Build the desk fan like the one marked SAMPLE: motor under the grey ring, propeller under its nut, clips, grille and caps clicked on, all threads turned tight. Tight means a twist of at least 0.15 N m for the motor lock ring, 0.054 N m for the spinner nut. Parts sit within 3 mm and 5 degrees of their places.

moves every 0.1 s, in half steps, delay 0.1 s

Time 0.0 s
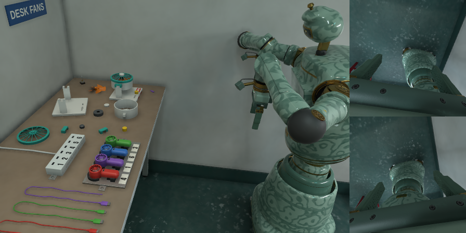C530 R605625542501600500520500598110e602585612 L584624466500600500518500598110e593585395

hold
R500508498500502500500
R497524494500506500500
R493544493500512500500 L502498500
R492562489500516500500 L502498500
R492570489500516500500
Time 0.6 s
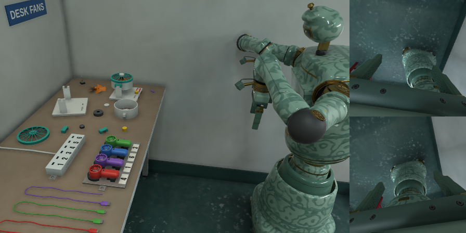C530 R604634540501600500527500596110e601591611 L584624466500600501518500598110e593585395

R492570489498514502500
R493558493498510502500
R497542496e502534498
R500524498500502500500
hold
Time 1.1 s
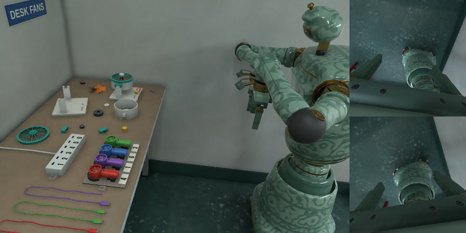C530 R602648539500600500535500594110e601600610 L584624466500600501518500598110e593585395

R500500500
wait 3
B501500501
B502499501
B504499502
B505499503
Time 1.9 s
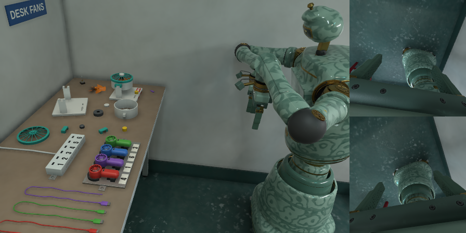C530 R602648539500600500534500594110e600600610 L583624466500600501518500598110e593585396

B506499503
B507498504
B508498504
B509498505
B510497506
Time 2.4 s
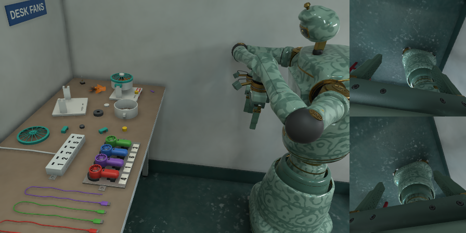C530 R598648539500600500533500594110e595600610 L580624466500600500516500599110e591585396

B511497507
B513497507
B514497507
B515496508
B515496508
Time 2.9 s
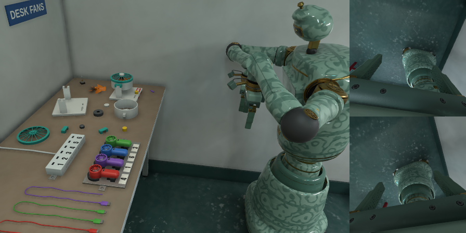C530 R592648539500600500531500595110e587600611 L576624466500600501514500599110e588585396

B516496509
B517496510
B519495510
B519495510
B520495511
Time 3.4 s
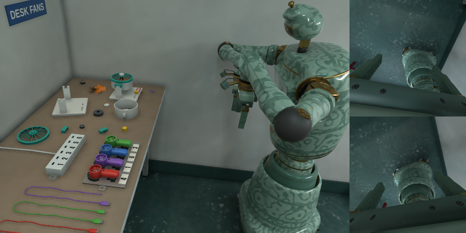C530 R582648540500600500528500596110e575600611 L569624466500600501511500599110e583585397

B521495512
B522495512
B522495512
B523494513
B523494513
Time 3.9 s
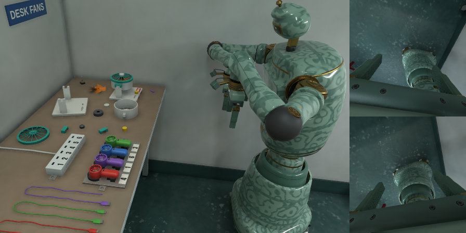C530 R569648540500600500523500597110e557600611 L559624466500600500506500600110e576585397

B524494513
B525494514
B525494514
B525494514
B526494514
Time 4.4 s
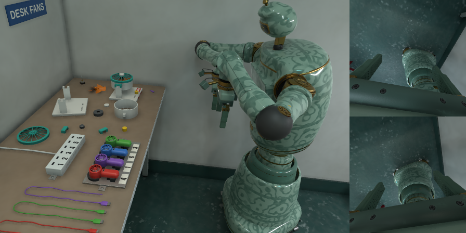C530 R555648540501600500518500598110e540600610 L549624465500600500501500600110e570585397

B526494515
B527494515
B527494515
B527493514
B526493515
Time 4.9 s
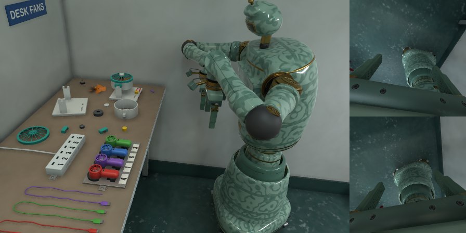C530 R541648538500600500513500599110e524600607 L539624463500600500496500600110e564585396

B527493515
B527494515
B527494515
B527494515
B527493515
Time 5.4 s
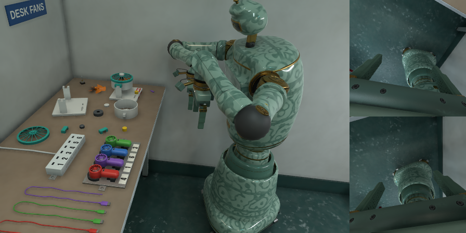C530 R525648536500600500507500600110e501600603 L527624461500600500490500599110e555585396

B527493515
B527493515
B527494514
B526494514
B526494514
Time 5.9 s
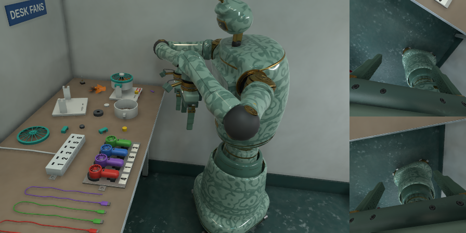C530 R510648533500600500502500600110e483600599 L516624458499600500484500599110e548585394

B525494514
B525494514
B524494514
B524494513
B524494513
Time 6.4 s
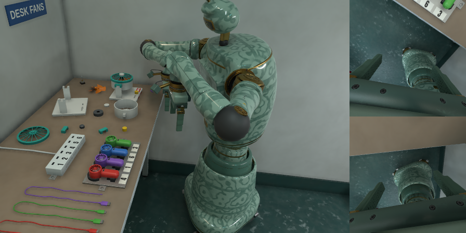C530 R496648529500600500496500600110e466600594 L506624455499600500479500598110e541585393

B523495512
B522495512
B521495512
B520495512
B519495511
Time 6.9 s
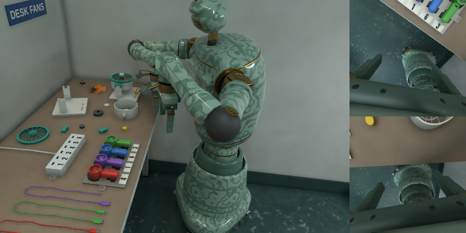C530 R484648525500600500492500600110e451600589 L498624451499600500475500597110e535585391

B518495510
B518495510
B517496509
B516496509
B515496508
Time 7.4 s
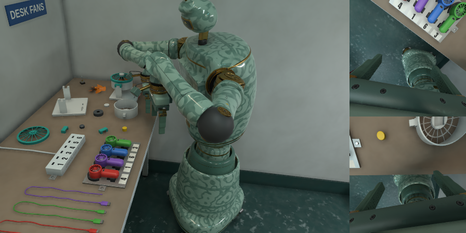C530 R474648522501600500488500599110e440600584 L491624449500600500471500596110e531585390

B514497508
B513497507
B513497507
B511497506
B510498505
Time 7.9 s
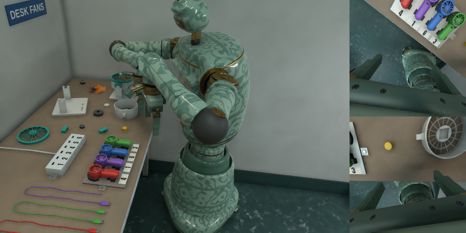C530 R467648519500600500485500599110e431600581 L486624446499600500468500595110e528585389

B509498505
B507498505
B506498504
B505499503
B504499502
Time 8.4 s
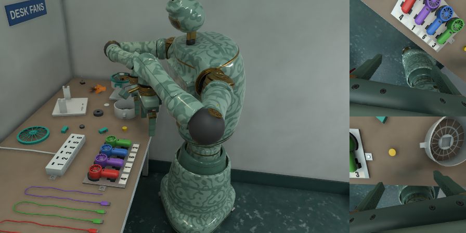C530 R463648517500600500484500599110e427600579 L483624445499600500467500594110e526585388

B503499501
hold
hold
hold
R491504520500502500490
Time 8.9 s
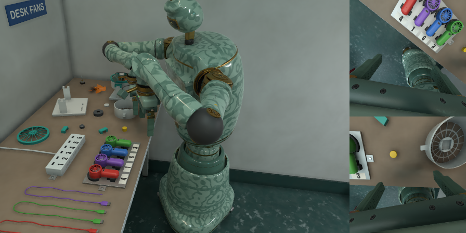C530 R462648517500600500483500599110e426600578 L482624444499600500466500594110e525585388

R479508542500506500471
R465514567500508500500
R457518582500510500481
R455520591500512500500
R456520587500512502492
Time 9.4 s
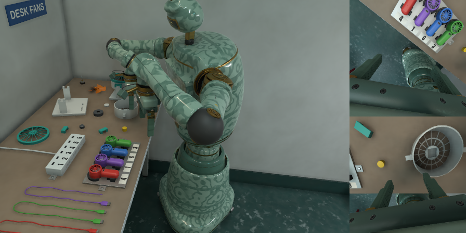C530 R454651532501600500490500599062e430601603 L482624445499600500467499594110e525585388

R465514569500510502500
R477508544
R488504522502502500500
R495502509
hold
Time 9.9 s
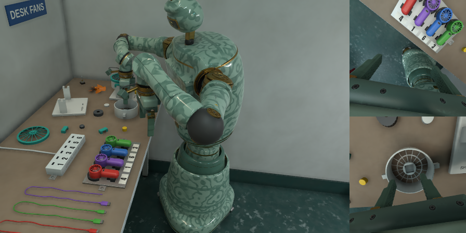C530 R447654546500600500496500600054e436600617 L482624444499600500466500594110e525585388

hold
R500516502
R498532502
R499536504
R501530504
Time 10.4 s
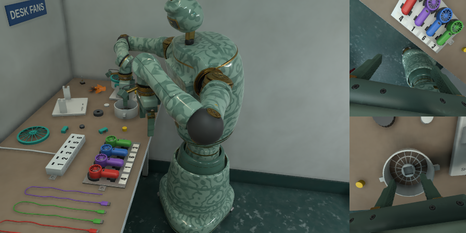C530 R447659546500600500496500600054e436603617 L482624445499600500467500594110e525585388

R500516502
R500504500
hold
hold
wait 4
R502498502
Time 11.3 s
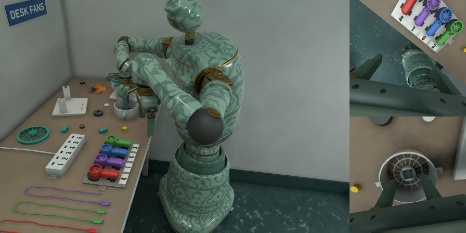C530 R447662546500600500496500600054e437604617 L482624445499600500466500594110e525585388

hold
hold
hold
R500514500
R500530500
R500534500
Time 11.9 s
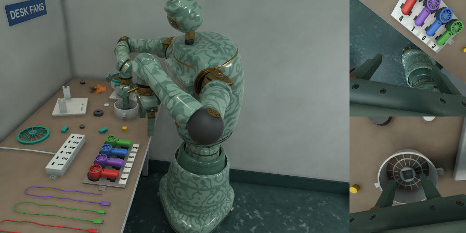C530 R447665547500600501496499600054e437605617 L482624444499600500466500594110e525585388

R500530498498502502500
R500526500e506522501
R500520500
R500512500
hold
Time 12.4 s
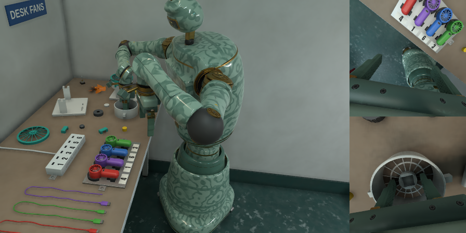C530 R447672547499600500497500600054e438610617 L482624445499600500466500594110e525585388

hold
R500498502500498500476
hold
R502498500500500500500
hold
